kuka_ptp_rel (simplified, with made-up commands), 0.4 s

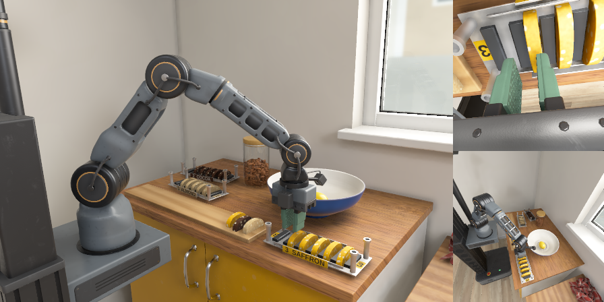R joints 53 31 97 0 52 -51, 349 -380 962, -1 0 -100, -2 -100 0, 20. Torso joints 518. Base. Camera -378 -805 1362, 73 64 -24, 65 -76 -3

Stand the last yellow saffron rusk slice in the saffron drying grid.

PTP_REL {A1 -5.28, A2 -11.20, A3 14.32, A4 0.07, A5 -3.18, A6 4.76}
